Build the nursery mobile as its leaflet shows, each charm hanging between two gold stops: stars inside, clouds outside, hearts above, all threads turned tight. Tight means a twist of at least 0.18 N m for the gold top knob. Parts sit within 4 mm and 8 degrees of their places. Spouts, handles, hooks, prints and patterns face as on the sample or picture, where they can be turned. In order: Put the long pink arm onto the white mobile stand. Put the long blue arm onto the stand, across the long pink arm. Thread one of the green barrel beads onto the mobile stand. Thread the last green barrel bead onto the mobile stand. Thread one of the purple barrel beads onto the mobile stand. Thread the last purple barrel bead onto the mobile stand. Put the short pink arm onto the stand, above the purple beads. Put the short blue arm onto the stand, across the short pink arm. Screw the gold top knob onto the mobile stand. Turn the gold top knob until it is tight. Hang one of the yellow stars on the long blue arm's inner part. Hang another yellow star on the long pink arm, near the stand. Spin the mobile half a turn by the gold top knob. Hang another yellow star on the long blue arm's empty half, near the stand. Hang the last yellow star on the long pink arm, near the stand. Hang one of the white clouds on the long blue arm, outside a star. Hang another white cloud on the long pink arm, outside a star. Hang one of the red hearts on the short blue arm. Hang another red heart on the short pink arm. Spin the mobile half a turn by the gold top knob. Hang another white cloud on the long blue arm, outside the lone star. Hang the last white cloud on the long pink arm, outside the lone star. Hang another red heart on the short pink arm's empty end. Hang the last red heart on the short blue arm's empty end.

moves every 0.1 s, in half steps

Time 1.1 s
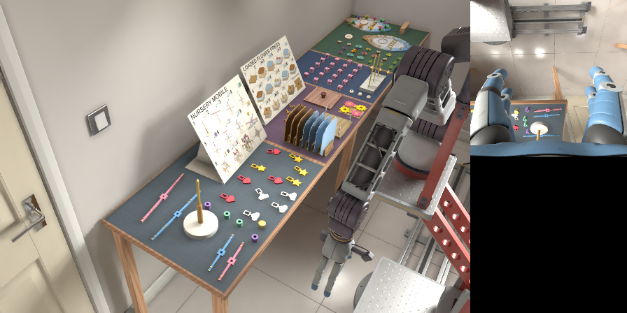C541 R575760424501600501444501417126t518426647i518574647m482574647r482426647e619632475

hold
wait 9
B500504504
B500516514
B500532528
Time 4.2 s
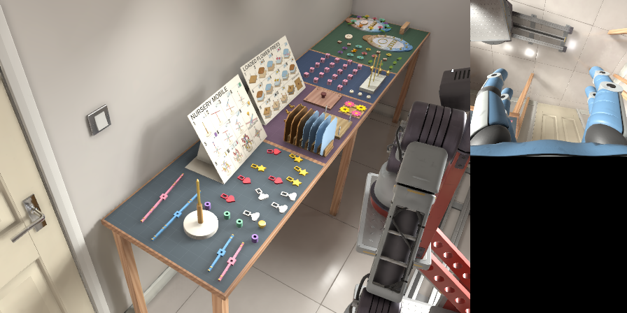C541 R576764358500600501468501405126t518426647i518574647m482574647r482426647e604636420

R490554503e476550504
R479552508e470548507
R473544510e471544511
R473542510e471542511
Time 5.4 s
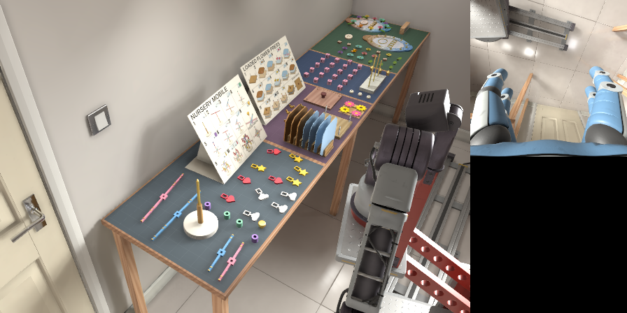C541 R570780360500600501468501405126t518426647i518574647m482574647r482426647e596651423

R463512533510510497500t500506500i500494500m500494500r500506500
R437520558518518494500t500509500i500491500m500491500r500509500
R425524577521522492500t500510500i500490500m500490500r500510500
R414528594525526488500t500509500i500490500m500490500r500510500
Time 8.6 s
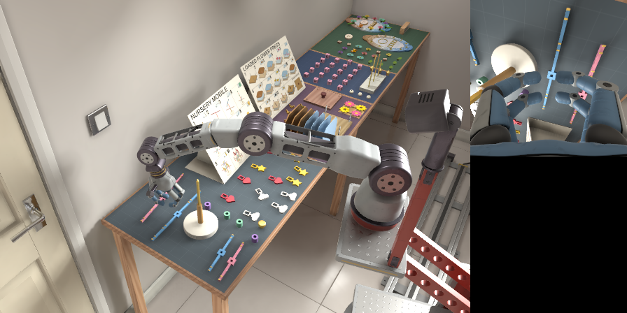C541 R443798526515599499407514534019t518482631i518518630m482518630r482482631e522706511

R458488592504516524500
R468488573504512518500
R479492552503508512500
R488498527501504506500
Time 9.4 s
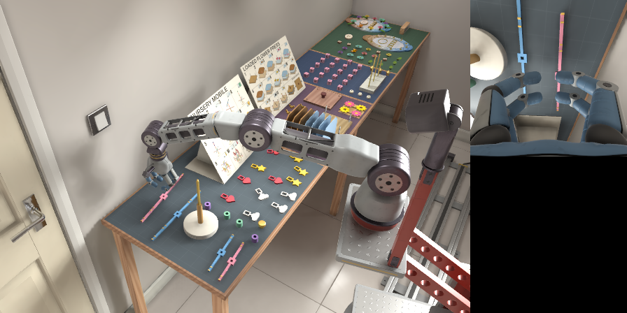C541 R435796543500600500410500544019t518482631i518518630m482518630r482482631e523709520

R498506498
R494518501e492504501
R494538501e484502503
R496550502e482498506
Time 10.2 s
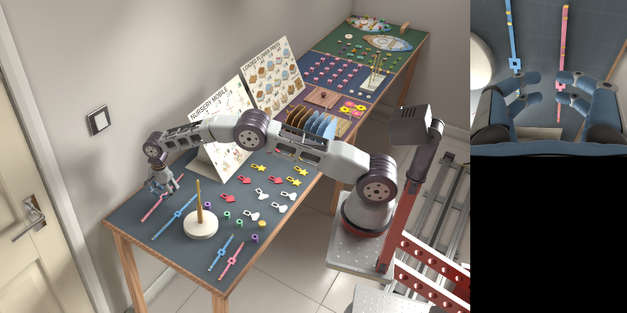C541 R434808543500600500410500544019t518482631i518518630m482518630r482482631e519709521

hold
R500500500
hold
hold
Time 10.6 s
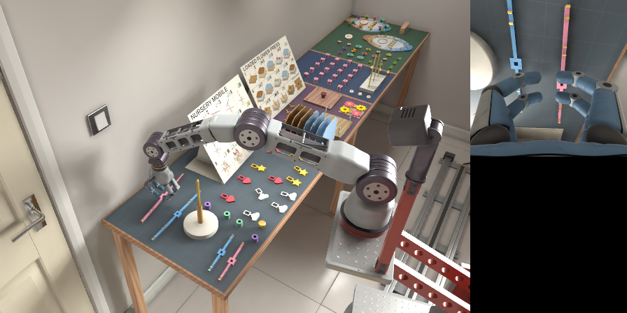C541 R435808543500600500410500544019t518482631i518518630m482518630r482482631e519709521

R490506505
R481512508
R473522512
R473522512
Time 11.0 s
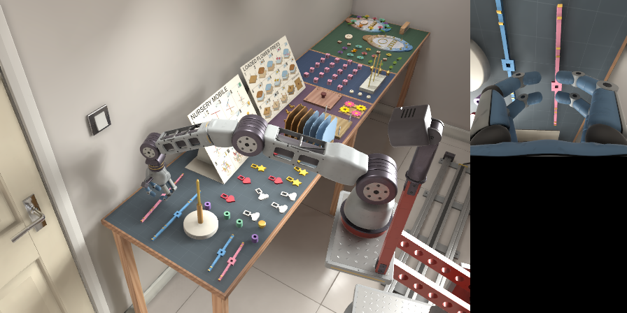C541 R431811545501600500410501544019t518482631i518518630m482518630r482482631e518716521

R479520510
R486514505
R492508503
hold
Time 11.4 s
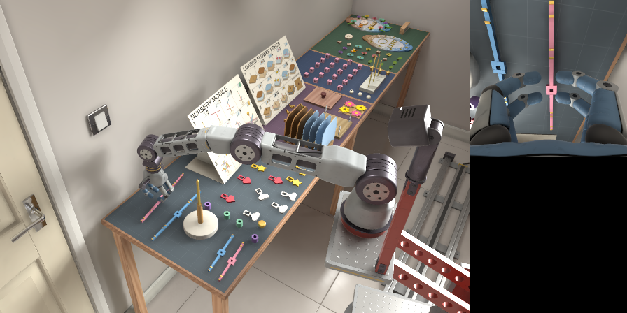C541 R428813546501600500410501544019t518482631i518518630m482518630r482482631e516725522

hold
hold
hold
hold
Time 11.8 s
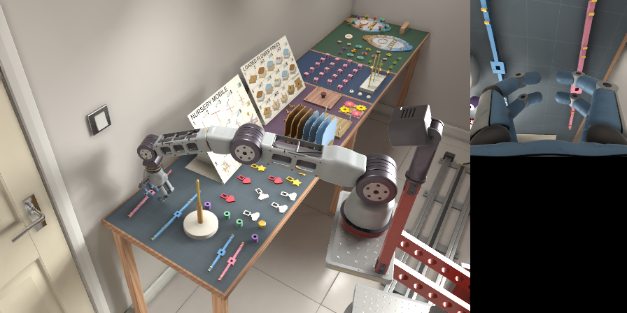C541 R428813546500600500410500544019t518482631i518518630m482518630r482482631e516725522

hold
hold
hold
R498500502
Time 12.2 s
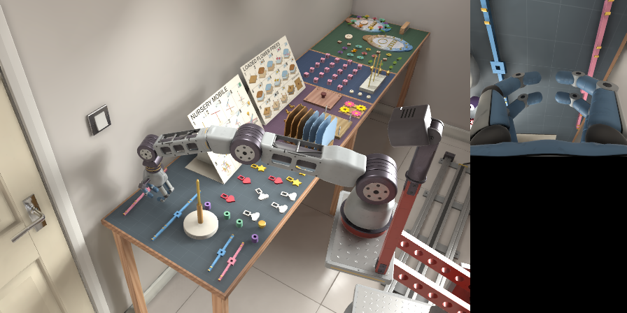C541 R428813546500600500410500544019t518482631i518518630m482518630r482482631e516725522

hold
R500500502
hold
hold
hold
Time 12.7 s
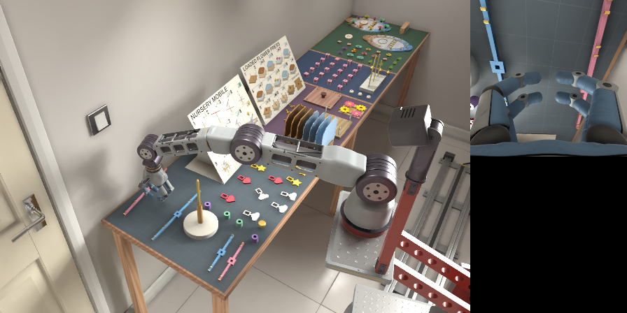C541 R428813546500600500410500544019t518482631i518518630m482518630r482482631e516726522

R494502505506490503500
R487502509515478507500
R477502516523462510500
R472502521527452512500
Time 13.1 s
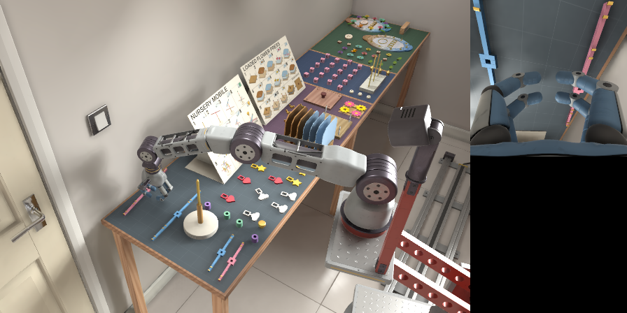C541 R426813548496600508405493530019t518482631i518518630m482518630r482482631e516723521

R468502527533442513500
R468500527535436513500
R472498525537432511500
R478500522535432511500
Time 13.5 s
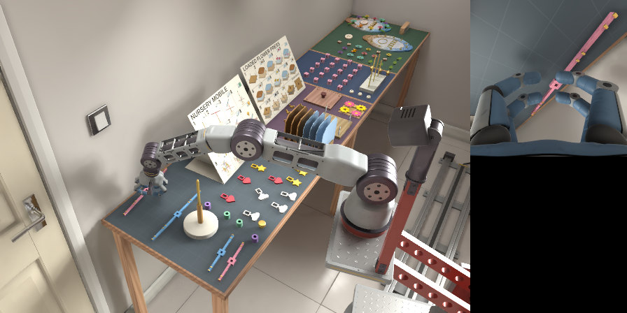C541 R420814553482596524402484491019t518482631i518518630m482518630r482482631e517717518

R480498518535432511500
R481498516533432509500
R483500512533432509500
R485498513531434509500
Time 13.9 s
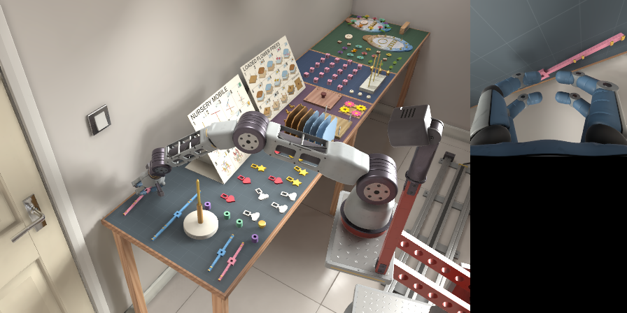C541 R414813557459586532423486438019t518482631i518518630m482518630r482482631e519710519

R487502511529442507500
R489500513525452508500
R493502509517464507500
R497500506510474505500
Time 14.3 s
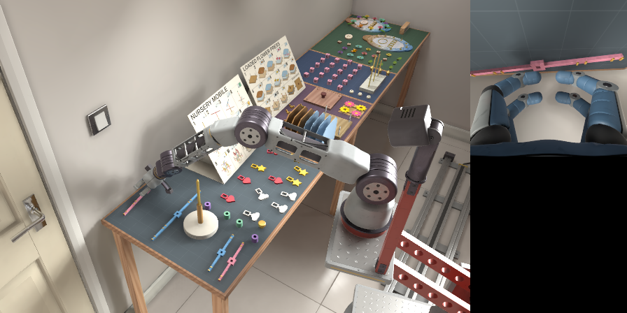C541 R412813559444578528450496413019t518482631i518518630m482518630r482482631e520707522

R496500502506486501500
hold
hold
hold
hold
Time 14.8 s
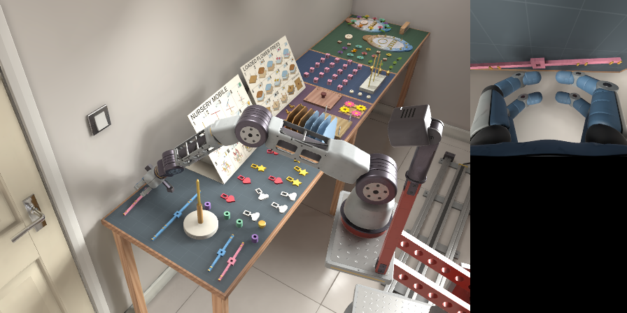C541 R411813560442577527456498410019t518482631i518518630m482518630r482482631e520707522

hold
hold
R489510507
R475520512
R471530515498500500500
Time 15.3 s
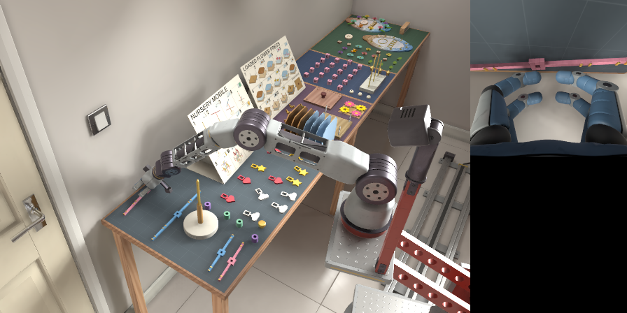C541 R409815561442577527456498410019t518482631i518518630m482518630r482482631e519711523

R477526512
R487518507
hold
R500500500
hold
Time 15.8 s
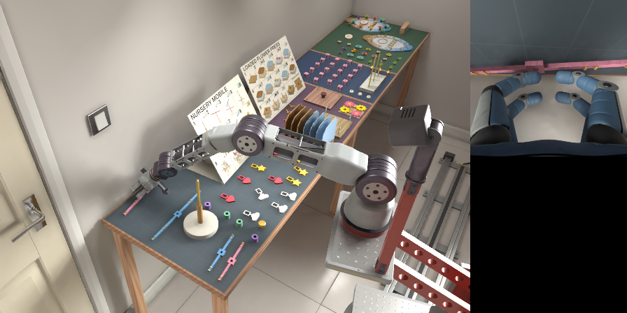C541 R406819562442577526456497410019t518482631i518518630m482518630r482482631e518717524

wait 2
R500504500
R500506500
R500508500
R500506500
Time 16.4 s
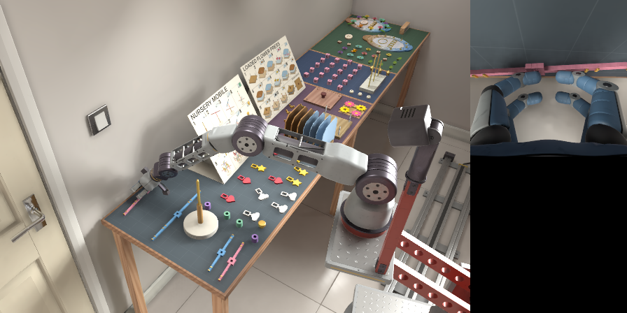C541 R406820562442577526456497410019t518482631i518518630m482518630r482482631e518718524

R500508500
R500500500t500499500
hold
hold
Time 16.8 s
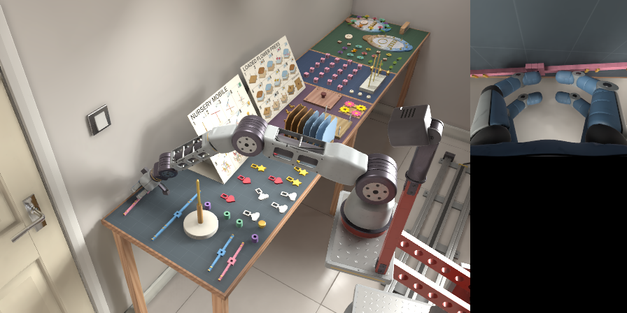C541 R406820562442577526456497410020t518482630i518518630m482518630r482482631e518718524

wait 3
R500500502t500500501
R500502502
R504502500500498498500
R508502495498498496500
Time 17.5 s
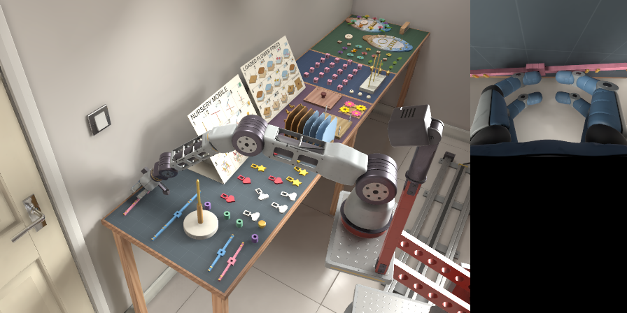C541 R406820562442577526456497410019t518482631i518518630m482518630r482482631e518718524

R515504493495500492500
R521504490495500488500
R527504488492500483500
R531506483490500481500t500499501
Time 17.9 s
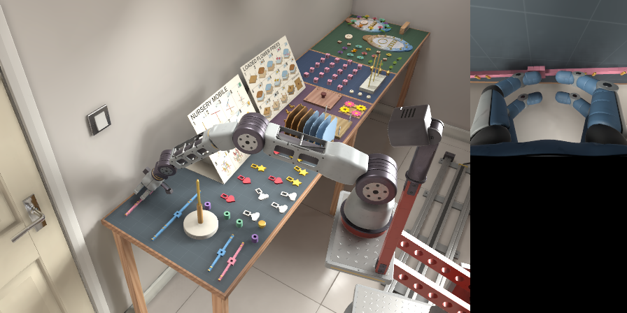C541 R410820561448582523456498410019t518483631i518518630m482518630r482482631e518716524

R533504483490500481500
R533504483490498481500
R533502483490498481500t500500499
R533504483490500481500t500500499
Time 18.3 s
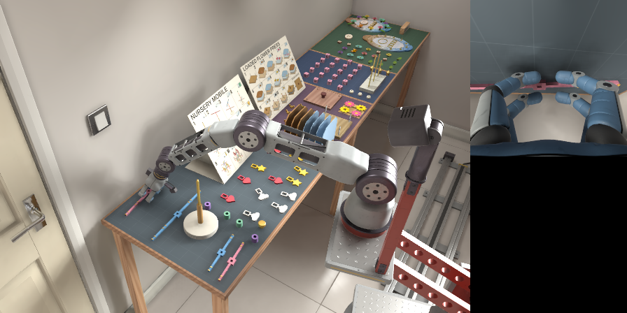C541 R417821557459590517457497410020t518482631i518518630m482518630r482482631e519713524

R533504483490500481500
R533502483490500481500
R529502487490500483500
R525500488493500485500
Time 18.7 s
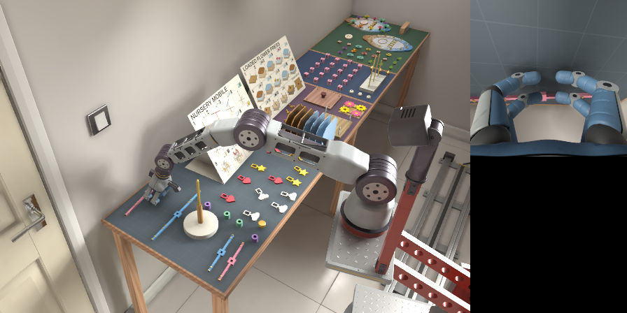C541 R424822553471595511456497410020t518482630i518518630m482518630r482482631e519712524

R517502492495500488500
R511502493497500492500
R506502497498500496500
hold
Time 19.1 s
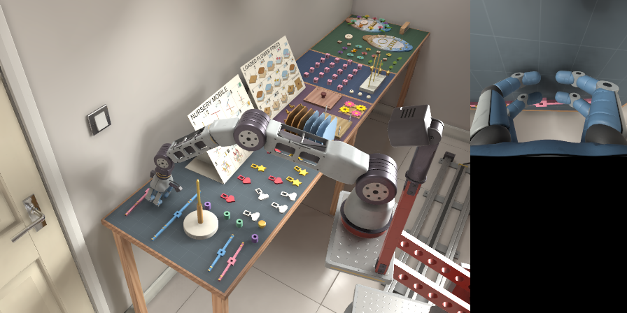C541 R427823552477597508456497410020t518482630i518518630m482518630r482482631e519712524

hold
hold
R494490505502500502500t500498500i500502500m500502500r500498500
R489482509505500508500t500495500i500505500m500505500r500495500
R479482516507500513500t500495500i500506500m500506500r500494500
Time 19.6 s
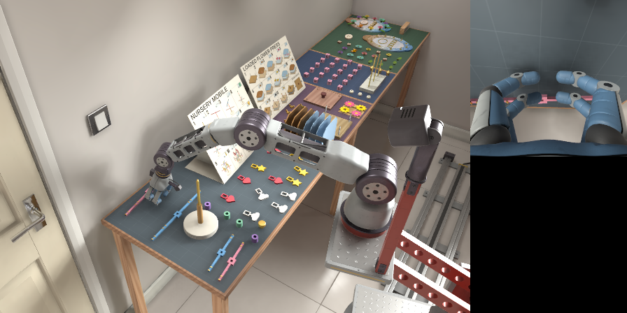C541 R426821553476597509456498410022t518481631i518519630m482519630r482481631e520711524

R474488520512502519500r500496500
R466494527514504523500
R460492530517504529500t500499500
R457494536517502529500
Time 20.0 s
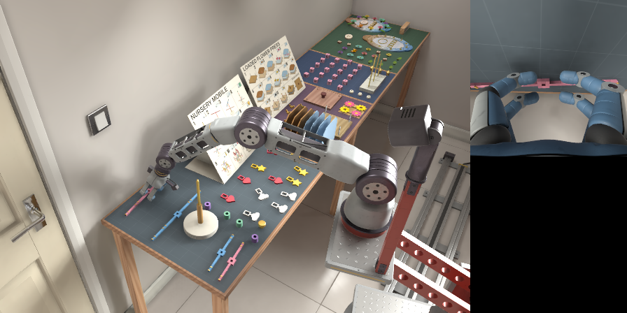C541 R419819558461590519455499411032t518476630i518524631m482524631r482476631e520710524

R457494534519502528500
R461500532516502527500
R466504523514502525500
R476504518510502517500
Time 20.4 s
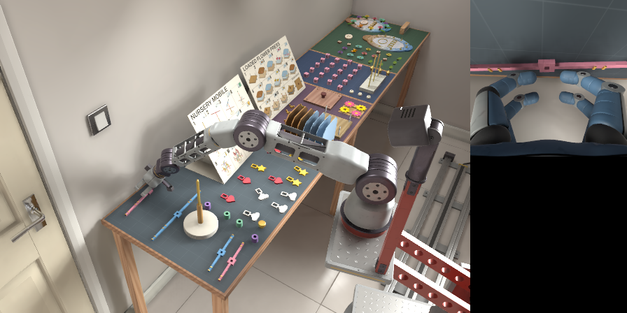C541 R411818564447580528454500411032t518476630i518524631m482524631r482476631e519714525

R483506512507500511500
R489506507
R494510503
R498512500
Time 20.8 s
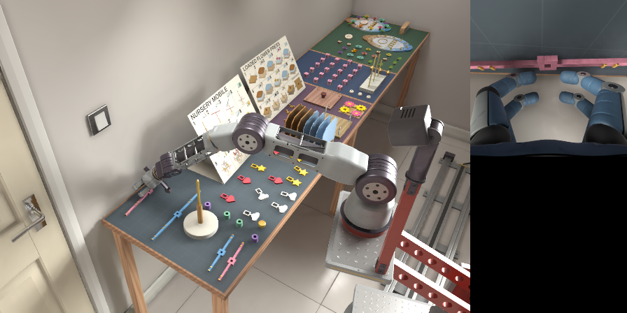C541 R408819566442575531453500411032t518476631i518524631m482524631r482476631e518717525

R500512500
R502510500
hold
R506502497498500498500
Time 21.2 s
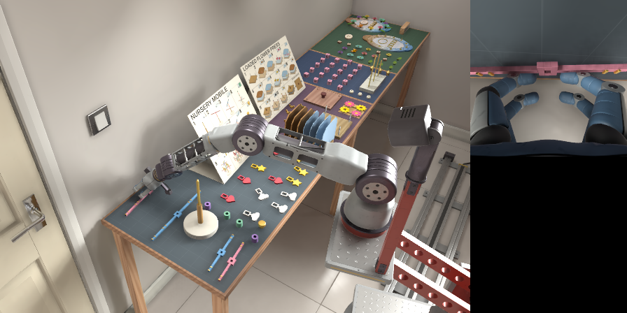C541 R408821566442575531453500411032t518476630i518524631m482524631r482476631e518718525

R510502495497500494500
R516502495495502488500
R521502490493500485500
R529502483490500483500
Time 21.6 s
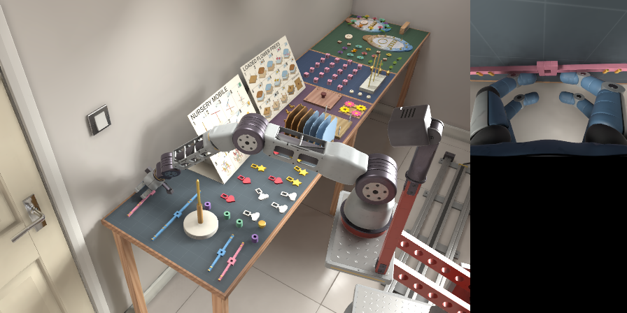C541 R411822565447580529453501412032t518476630i518524631m482524631r482476631e519716525

R532504481488500479500
R532504481488500477500
R534504481486500477500
R534502481488500477500
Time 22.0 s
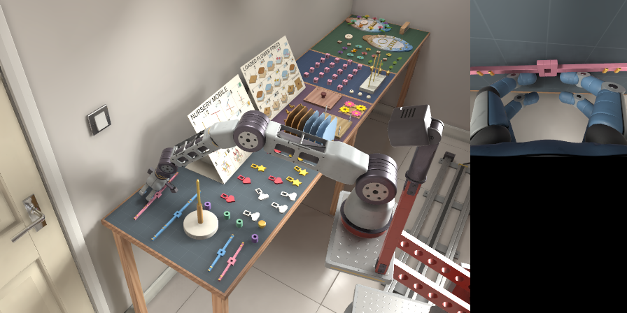C541 R418823561460589522453500412032t518476630i518524631m482524631r482476631e519714525

R534502481488500477500
R531504483488500479500
R527504486490500483500
R519502490493500487500
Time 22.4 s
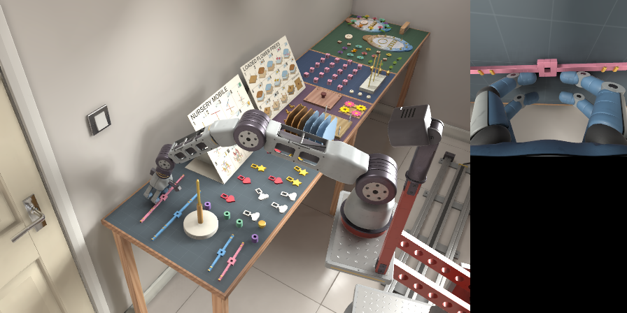C541 R425823557473595515453500412032t518476630i518524631m482524631r482476631e519713525

R513500493495500490500
hold
hold
hold
hold
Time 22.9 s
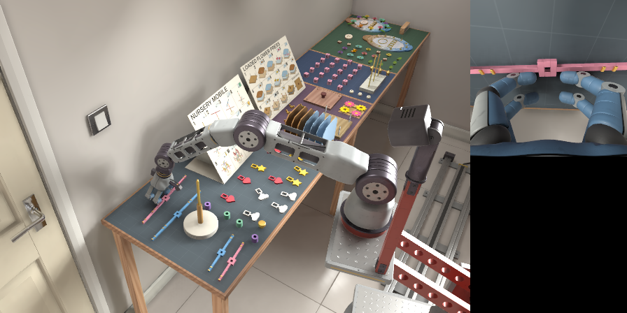C541 R427823556477596513453500412032t518476630i518524631m482524631r482476631e519713525

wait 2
R500498500
R498482500500502500500
R496464500498508500500
R496466496492528499500
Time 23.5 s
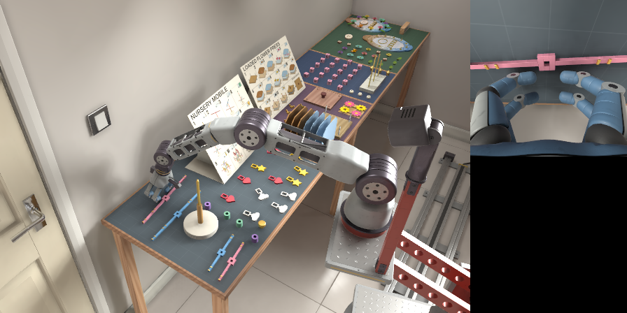C541 R427819557477597513450499414032t518476630i518524631m482524631r482476631e520712525

R497482490484550497500
R498494482480566498500
R500494480480572498500
R502494480482574496500
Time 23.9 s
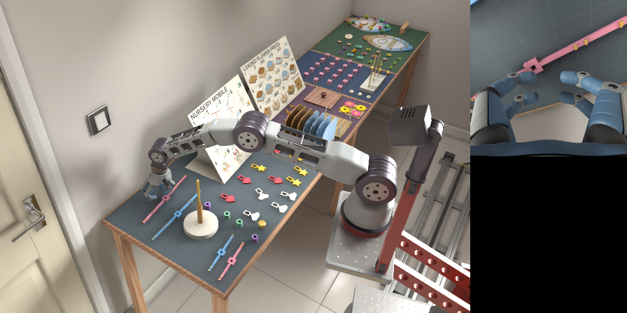C541 R427817553484598509417491445032t518476630i518524631m482524631r482476631e519714524

R502496480483574493500
R502494478483576493500
R504492478485576493500
R506492477487574493500
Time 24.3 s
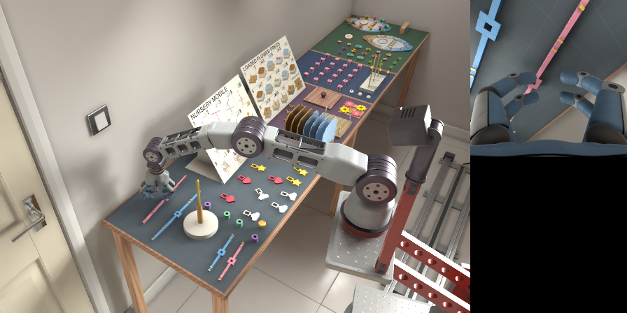C541 R427816549492600505401492490032t518476630i518524631m482524631r482476631e518718523

R504490478489572493500
R504492480489564493500
R504494482491554493500
R505496488495540494500
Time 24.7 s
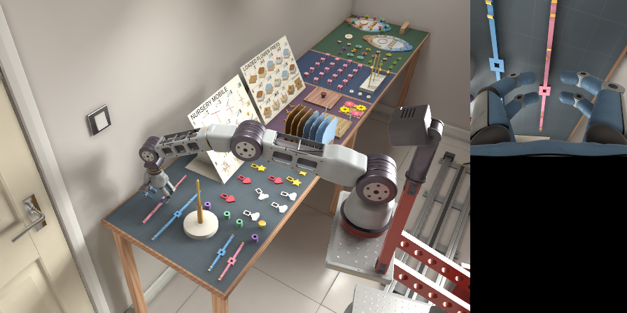C541 R429814545498600501406498534032t518476630i518524631m482524631r482476631e517721521

R503496490498528496500
R502496496498514498500
hold
hold
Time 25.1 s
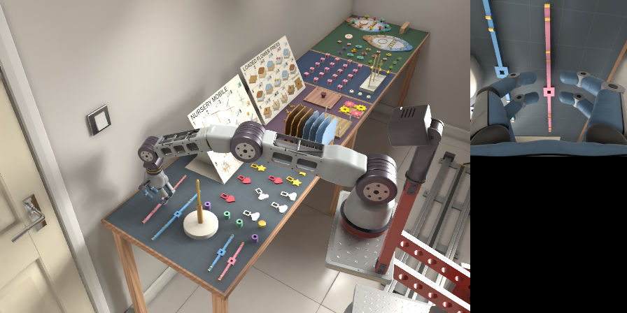C541 R429814543500600500411500546032t518476630i518524631m482524631r482476631e516722521

R500500500500500500500
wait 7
R500522500t500504500i500497500m500497500r500504500
R500544500500502498500t500506500i500495500m500495500r500505500
R500556498m500495500r500505500
R500546498t500500499i500497499m500497499r500503499
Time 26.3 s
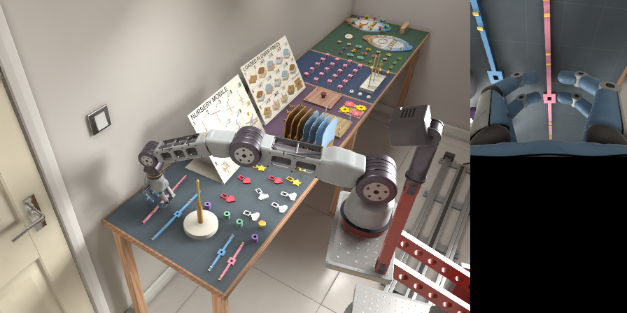C541 R429821543501600500412501547023t518481630i518520630m482520631r482480631e516728521

R500528500t500506496i500488494m500488494r500513493
Rt500500501i500498500m500499500r500501500
Rt500501500i500496499m500496499r500504499
Rt500498502i500504503m500504503r500494503
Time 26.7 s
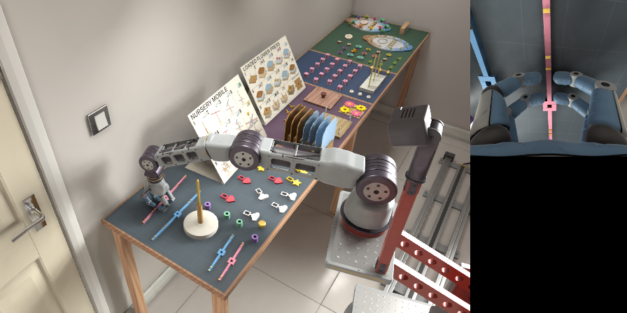C541 R429824543501600500412501547015t518483629i518514628m482515628r482486628e515731521

Ri500503502m500503502r500496502
hold
R500502500
R500506500
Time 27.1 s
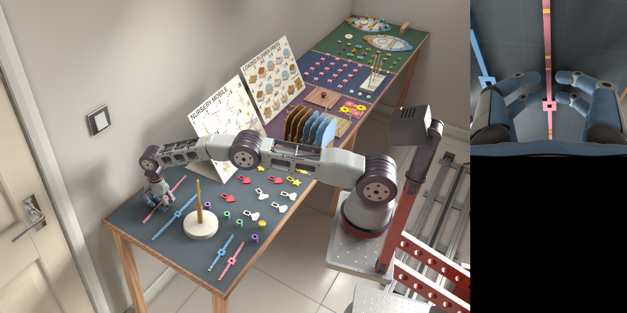C541 R429824543501600500412501547019t518482630i518517630m482518630r482482631e515731521

hold
R498506500
R498506500
R500508500
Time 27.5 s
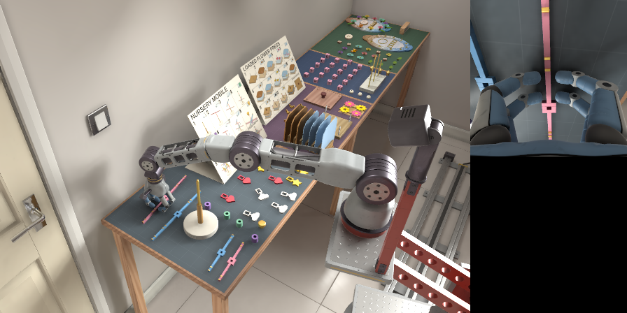C541 R429825543501600500412501547019t518482630i518517630m482518630r482482630e515733521

R500500500
Ri500501500
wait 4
Rt500501500i500499500m500499500r500501500
R502500500t500504500i500496500m500496500r500504500
Rt500505500i500495500m500495500r500505500
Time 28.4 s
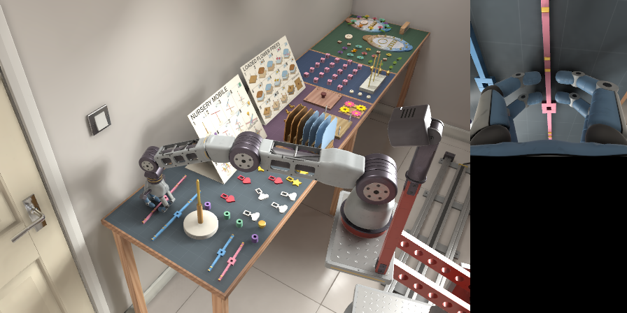C541 R429825543501600500412501547019t518482630i518518630m482518631r482482631e515733521

Rt500504500i500495500m500495500r500505500
Rt500503500i500495500m500495500r500505500
Rt500503500i500495500m500495500r500505500
Rt500503500i500495500m500495500r500505500
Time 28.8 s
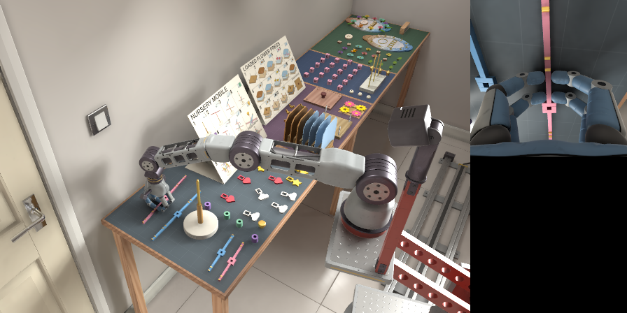C541 R429825543501600500412501547008t518487631i518512631m482512631r482488631e515732521

Rt500504500i500495500m500499500r500501500
Rt500500499i500498499m500498499r500502499
Rt500502497i500494496m500493496r500507496
Rt500505495i500490493m500489493r500512493
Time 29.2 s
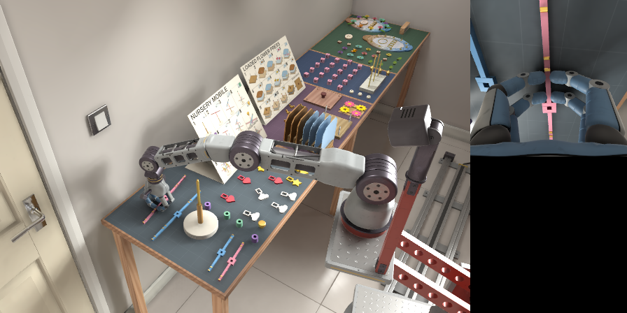C541 R429825543501600500412501547004t518489630i518509631m482510631r482490631e515732521

Rt500507495i500489492m500488492r500513492
Rt500506497i500490494r500512493
R500482500
R502458500m500489493
